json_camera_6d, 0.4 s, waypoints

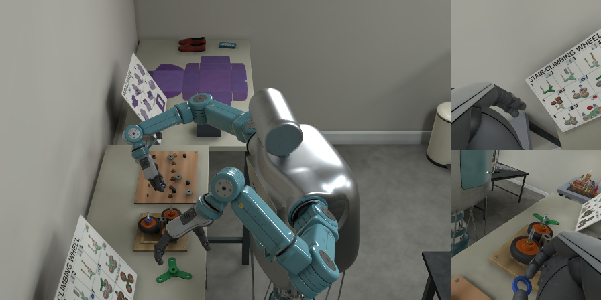R -229 137 2169, 41 70 58, 14 58 -80, 10, tips 18 29 107, 18 63 108, 7 44 66. L -100 244 1415, 0 82 58, 96 -16 24, 96, tips 15 12 123, 21 -106 124, 4 -106 125. Base. Camera 1437, 0 -82 -58
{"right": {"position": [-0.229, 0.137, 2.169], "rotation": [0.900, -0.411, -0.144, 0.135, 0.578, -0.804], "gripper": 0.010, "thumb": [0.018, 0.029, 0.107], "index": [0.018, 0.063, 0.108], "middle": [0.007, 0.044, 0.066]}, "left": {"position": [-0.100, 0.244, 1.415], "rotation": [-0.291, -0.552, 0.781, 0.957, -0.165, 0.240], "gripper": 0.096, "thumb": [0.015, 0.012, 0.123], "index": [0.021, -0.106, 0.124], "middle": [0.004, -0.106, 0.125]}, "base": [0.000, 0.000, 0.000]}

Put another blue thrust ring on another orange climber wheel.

{"right": {"position": [-0.197, 0.164, 2.082], "rotation": [0.907, -0.366, -0.211, 0.041, 0.573, -0.818], "gripper": 0.000, "thumb": [0.018, 0.032, 0.105], "index": [0.019, 0.056, 0.105], "middle": [0.007, 0.045, 0.063]}, "left": {"position": [-0.099, 0.244, 1.414], "rotation": [-0.291, -0.552, 0.781, 0.957, -0.164, 0.240], "gripper": 0.096, "thumb": [0.015, 0.012, 0.123], "index": [0.021, -0.106, 0.124], "middle": [0.004, -0.106, 0.125]}, "base": [0.000, 0.000, 0.000]}
